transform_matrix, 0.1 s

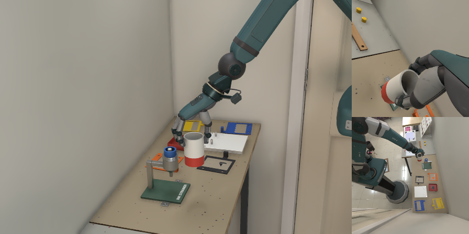R 489 365 202, 0 0 -100, 78 62 0, 51, tips 15 12 124, 24 78 125, 7 79 126. Camera -66 1324 743, 50 -78 -39, -85 -52 -4
matrix: -0.624 0.781 -0.002 0.489 0.781 0.624 0.002 0.365 0.003 0.000 -1.000 0.202; gripper: 0.051; thumb: 0.015 0.012 0.124; index: 0.024 0.078 0.125; middle: 0.007 0.079 0.126

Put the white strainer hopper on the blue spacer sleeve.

matrix: -0.596 0.803 -0.002 0.522 0.803 0.596 0.002 0.365 0.003 0.000 -1.000 0.242; gripper: 0.036; thumb: 0.016 0.029 0.122; index: 0.023 0.070 0.124; middle: 0.007 0.070 0.124
